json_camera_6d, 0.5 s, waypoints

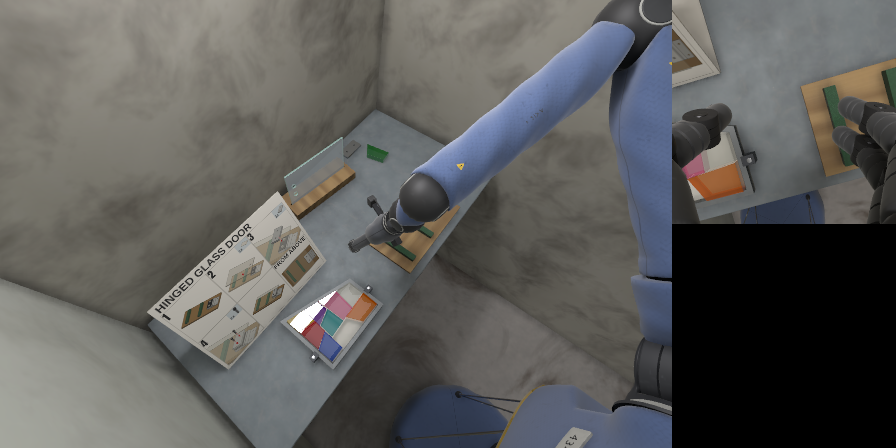R 102 37 925, -17 22 96, 86 -44 26, 96, tips 0 -60 177, 15 59 178, -15 59 178. Base. Camera 990, -4 -48 -88
{"arm": {"position": [0.102, 0.037, 0.925], "rotation": [-0.480, -0.870, 0.109, 0.859, -0.442, 0.256], "gripper": 0.096, "thumb": [0.000, -0.060, 0.177], "index": [0.015, 0.059, 0.178], "middle": [-0.015, 0.059, 0.178]}, "base": [0.000, 0.000, 0.000]}

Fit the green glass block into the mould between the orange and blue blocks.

{"arm": {"position": [0.123, -0.122, 1.010], "rotation": [0.042, -0.987, 0.154, 0.984, 0.068, 0.167], "gripper": 0.097, "thumb": [0.000, -0.060, 0.177], "index": [0.015, 0.060, 0.178], "middle": [-0.015, 0.059, 0.178]}, "base": [0.000, 0.000, 0.000]}
